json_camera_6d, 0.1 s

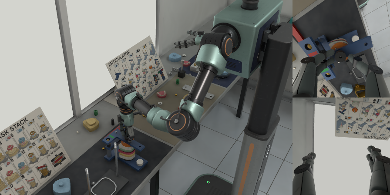R 210 -334 1948, -81 -12 57, -52 60 -61, 126, tips 0 -75 146, 12 74 147, -12 74 147. L -85 176 1564, 0 81 59, 41 54 -74, 34, tips 0 26 145, 12 -25 147, -12 -25 146. Base. Camera 2019, 0 -81 -59
{"right": {"position": [0.210, -0.334, 1.948], "rotation": [0.272, 0.792, 0.546, -0.518, 0.599, -0.611], "gripper": 0.126, "thumb": [0.000, -0.075, 0.146], "index": [0.012, 0.074, 0.147], "middle": [-0.012, 0.074, 0.147]}, "left": {"position": [-0.085, 0.176, 1.564], "rotation": [0.911, -0.246, 0.331, 0.413, 0.538, -0.735], "gripper": 0.034, "thumb": [0.000, 0.026, 0.145], "index": [0.012, -0.025, 0.147], "middle": [-0.012, -0.025, 0.146]}, "base": [0.000, 0.000, 0.000]}

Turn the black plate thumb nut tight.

{"right": {"position": [0.210, -0.334, 1.948], "rotation": [0.272, 0.792, 0.546, -0.518, 0.599, -0.611], "gripper": 0.126, "thumb": [0.000, -0.075, 0.146], "index": [0.012, 0.074, 0.147], "middle": [-0.012, 0.074, 0.147]}, "left": {"position": [-0.084, 0.175, 1.564], "rotation": [0.617, -0.463, 0.636, 0.787, 0.368, -0.496], "gripper": 0.034, "thumb": [0.000, 0.025, 0.145], "index": [0.012, -0.025, 0.147], "middle": [-0.012, -0.024, 0.146]}, "base": [0.000, 0.000, 0.000]}
